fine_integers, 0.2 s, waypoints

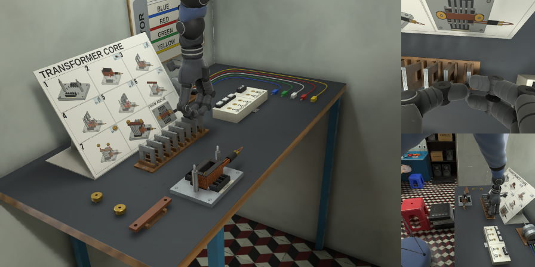R 422 -773 879, 0 0 -100, -84 -55 0, 0, tips 0 -12 159, 15 10 160, -15 10 160. Camera 833 262 1390, -34 -82 -46, -92 40 -5
42214,-77286,87907,27624,-14920,-52,0,0,-1170,15878,1517,1010,16045,-1517,1007,15993

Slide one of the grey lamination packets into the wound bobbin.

42208,-77275,87832,27623,-14919,-64,0,0,-936,15608,1517,839,15859,-1517,821,15844
